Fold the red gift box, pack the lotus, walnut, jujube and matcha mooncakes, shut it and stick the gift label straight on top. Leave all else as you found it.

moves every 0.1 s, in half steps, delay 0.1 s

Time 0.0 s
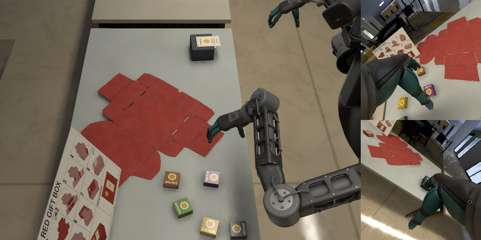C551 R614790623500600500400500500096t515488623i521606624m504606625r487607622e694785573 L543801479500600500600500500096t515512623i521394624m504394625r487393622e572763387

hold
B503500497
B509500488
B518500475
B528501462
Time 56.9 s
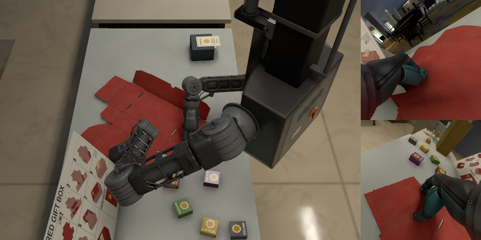C551 R516853515505600499489499401066t513509623i522589625m506590623r488592622e600808557 L441857485491600497596509526000t535435602i521458563m505460564r490463559e460774409

L545500493500498500500
L540498483500494500500
L535498480500494500500
L532498480501496499500
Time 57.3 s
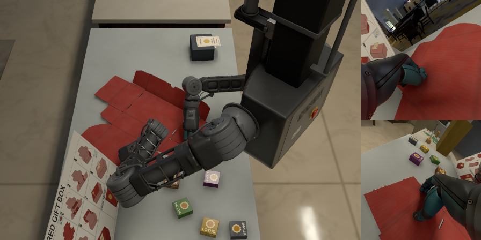C551 R516853515505600499489499401066t513509623i522589625m506590623r488592622e600808557 L449856484491600497596509528000t535435602i521458563m505460564r490463559e462776409

L528498482499496499500
L518498489
hold
hold
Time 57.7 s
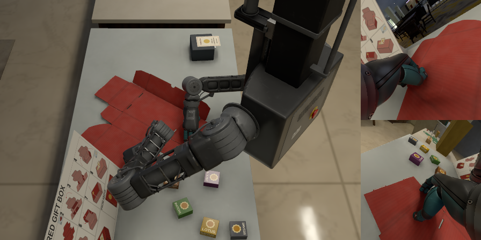C551 R516853515505600499489499401066t513509623i522589625m506590623r488592622e600808557 L454855481491600497595509531000t535435602i521458563m505460564r490463559e462776407

L503502497
hold
hold
L504502498
L507504498
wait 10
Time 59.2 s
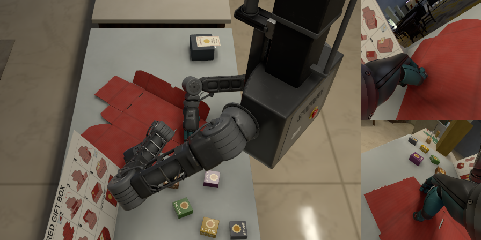C551 R516853515505600499489499401066t513509623i522589625m506590623r488592622e600808557 L454856481492600497595509531000t535435602i521458563m505460564r490463559e462777408

hold
hold
hold
hold
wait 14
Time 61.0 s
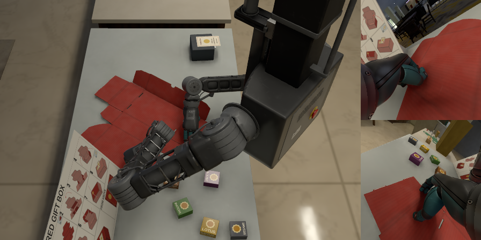C551 R516853515505600499489499401066t513509623i522589625m506590623r488592622e600808557 L454856481492600497595509531000t535435602i521458563m505460564r490463559e462777408

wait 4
L488504492e496490496
L476504488e494484492
L468504484
L474504487
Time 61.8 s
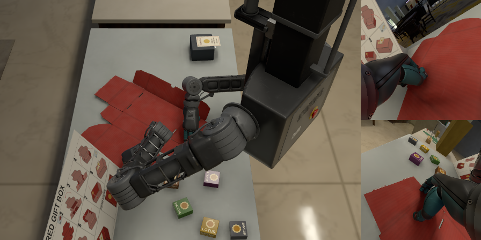C551 R516853515505600499489499401066t513509623i522589625m506590623r488592622e600808557 L451856480491600497595509531000t535435602i521458563m505460564r490463559e462775407

L484504491
L496502496
hold
Lm500499501
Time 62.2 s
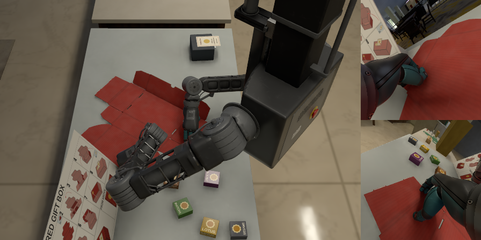C551 R516853515505600499489499401066t513509623i522589625m505590623r488592622e600808557 L448857479492600497595509531000t535435602i521458563m505461563r490463559e462774405

hold
L497502494m500498501
L493502493
L487502491m500498502
L484502488
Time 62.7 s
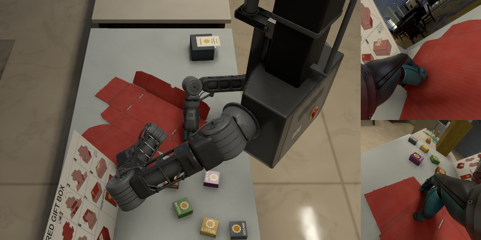C551 R516853515505600499489499401066t513509623i521589625m505590623r488592622e600808557 L447857479491600497595509531000t535435602i521458563m505460562r490463559e462774405

L481500488m500499503
L480500487m500498505
Lm500497507
L484502485
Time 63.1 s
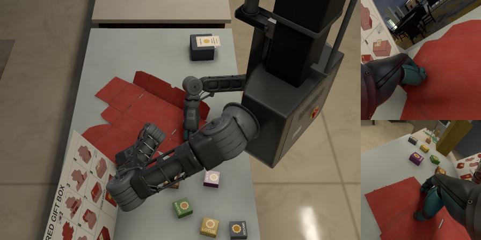C551 R516853515505600499489499401066t512509623i521590625m505590623r488592622e599808557 L446856478491600497595509530000t535435602i521458563m506462559r490463559e462773405

Lm500496508
L484502485m499496509
Lm499495509
L480502484m499495509
L475502482m500494509
L472502480m500494510
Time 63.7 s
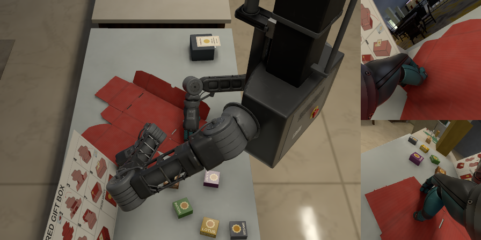C551 R516853515505600499489499401066t512510623i521590625m505591623r488592622e599808557 L446856478491600497595510530000t535435602i521458563m505462560r490463559e462774405

L470502480
L467502477m500493511
L464502477
L465502476m499493512
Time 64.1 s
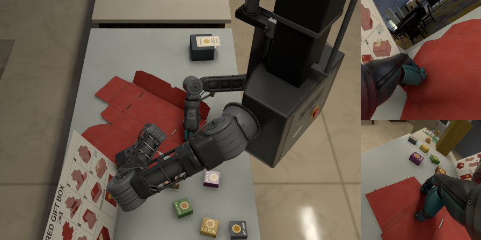C551 R516853515504600499488499401065t511510623i520591625m504591623r488592622e599808557 L446856479491599497595510530000t535435602i521458563m506462560r490463559e462773405

Lm499492512
R516548504501502493500 L481504474501498496500
Lm501495505r500499501
Lm501497504
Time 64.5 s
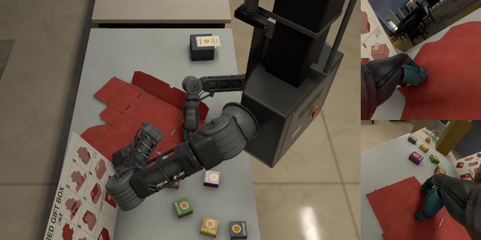C551 R515853515504600499488499401065t510511623i521592625m504593623r488592622e600808557 L443856479490599496595511530000t535435602i521458563m504457569r490463557e461773405

Lm501498502r500499502
Lm501499501
Lm501500500
Lm501501500r499499503
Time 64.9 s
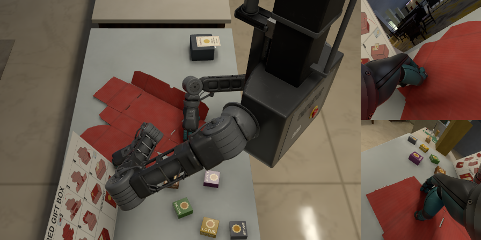C551 R515853515504600499488499401065t510512623i521592625m504593623r488592622e600808557 L443856479490599496595511530000t535435602i521458563m505455570r491463557e461773405

Lm501501500
Lm501501499r499498503
hold
Lm501501499
Lm501501498r499498504
hold
Lm501501498r499498505
hold
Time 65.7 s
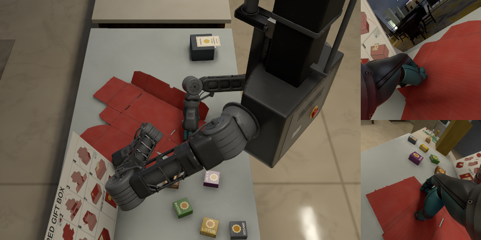C551 R515853515504600499488499401065t510512623i521592625m504593623r488592622e600808557 L443856478491599496595510530000t535435602i521458563m505458567r490463556e461773405

Lm501501498r499498506
Lm501501498
Lm501501497r499497507
hold
Lr500496507
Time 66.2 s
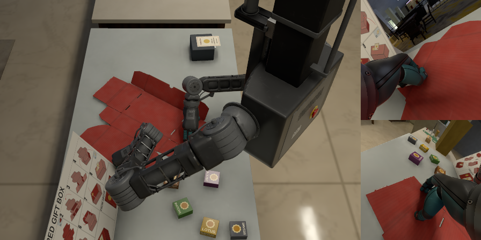C551 R515853515504600499488499401065t510512623i521592625m504593623r488592622e600808557 L443856478491600496595510531000t535435602i521458563m506460563r489464556e461773405

Lr500496508
Lm500500501
L488506478r500496508
hold
Lr500495508
Lm500499501
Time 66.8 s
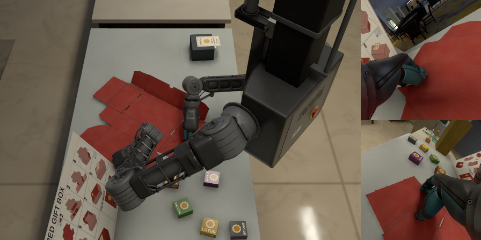C551 R515853515504600499488499401065t510512623i521592625m504593623r488592622e600808557 L443856478491599496595510531000t535435602i521458563m506460563r490463558e461773405

hold
hold
Lr500496507
Lm500500501
hold
hold
hold
hold
Lm501499501
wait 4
Lr499496506
hold
hold
Lr499497506
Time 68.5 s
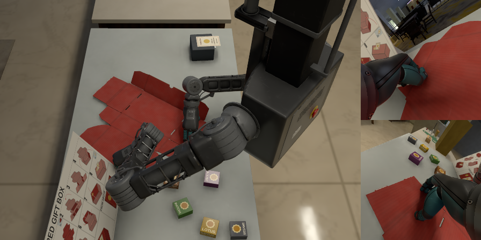C551 R515853515504600499488499401065t510512623i521592625m504593623r488592622e600808557 L444856478490599496594511531000t535435602i521458563m505460564r490462559e461773405

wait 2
L481506477
L476506475m501500500r499497505
L474506475
L469506474
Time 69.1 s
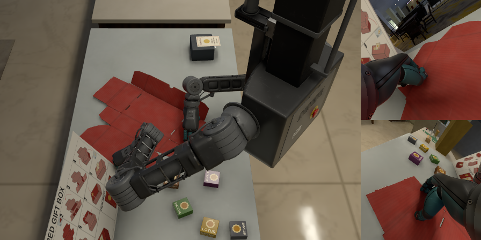C551 R515853515504600499488499401065t509512623i520592625m504593623r488592622e600808557 L443856478490599496594510531000t535435602i521458563m506460563r490462559e461773405

L469506474m500500501
L467506474m500499502
Lr499496507
hold
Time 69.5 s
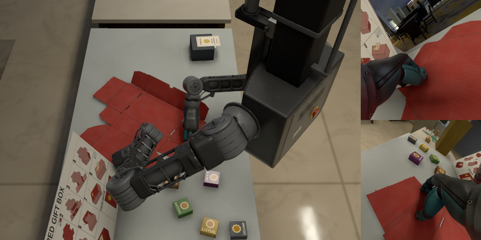C551 R516853515504600499488499401065t509512623i520592625m503593623r488592622e600808557 L443856478490599495594511531000t535435602i521458563m505461562r490463557e461773405

Lm501499503r499496508
L469506474
L468506473m501498503
L465506473m501498503r499495508
L462506470m501498504
Lm500498504r498495509
Lm500497504
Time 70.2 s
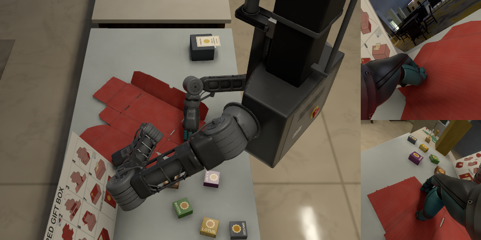C551 R515853515503600499488499401065t507513623i520592625m502594623r488592622e600808557 L442856478489599495594512531000t535435602i521458563m506461563r491463557e461773405

hold
hold
Lm501498504
hold
hold
Lr499495508
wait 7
Lm501498503
hold
hold
hold
hold
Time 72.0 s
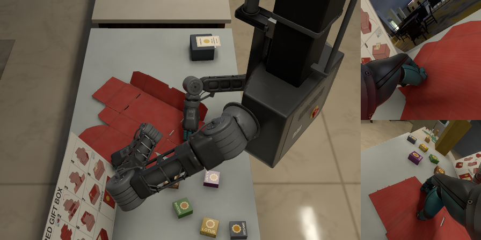C551 R515853515503600499487499401064t506514623i520592625m501595624r488592622e600808557 L442856478489599495594512531000t535435602i521458563m506460564r490462559e461773405

Lm500498502r498495508
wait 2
L481506479
L492506485
L504506493
R520544505 L518502501e497496497
R520524505 L531486507m501500501r500498505
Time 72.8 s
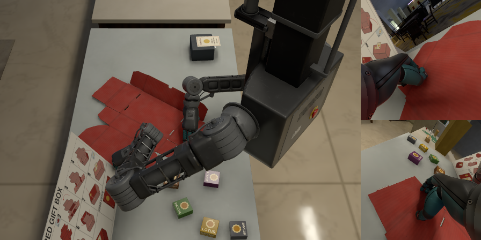C551 R515853515503600499488499401064t507513623i521592625m502594623r488592622e600808557 L443856478489599495594512532000t535435602i521458563m505458566r489461562e462774405

R520498505 L543464515m501501500r500500502
R519470506 L549448524m500501499r501503495
R509448505t502496500 L543444524m499501498r501504493
R496456502t500498500i500501500m501500500 L522460515m499501498r501503494
